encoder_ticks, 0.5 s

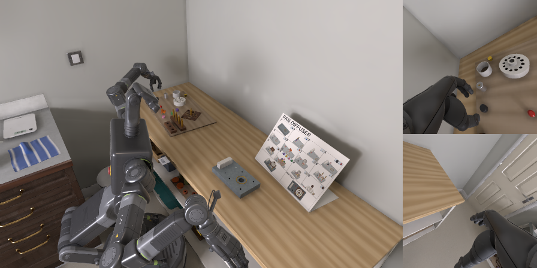R joints 119 111 -72 114 -109 97 -141, 299 -602 184, 0 0 -100, 70 -71 0, 96, tips 15 -12 123, 21 106 124, 4 106 125, -13 107 122, -28 104 102. L joints 100 105 -74 57 91 -67 -14, 269 828 106, 0 -1 -100, -81 -58 0, 46, tips 15 -16 124, 24 -77 125, 7 -77 126, -10 -40 66, -22 -39 59. Torso joints 164. Base. Camera 90 -1040 1033, 22 78 -59, 96 -28 -1
3402,3316,1225,3341,808,3151,448,96,15,-12,123,21,106,124,4,106,125,-13,107,122,-28,104,102,3189,3244,1202,2694,3087,1287,1883,46,15,-16,124,24,-77,125,7,-77,126,-10,-40,66,-22,-39,59,164,0,0,2048

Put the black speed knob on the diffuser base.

3402,3316,1225,3341,808,3151,448,96,15,-12,123,21,106,124,4,106,125,-13,107,122,-28,104,102,3191,3253,1070,2693,3160,1397,1867,46,15,-16,124,24,-77,126,7,-77,126,-10,-40,66,-22,-39,60,164,0,0,2048
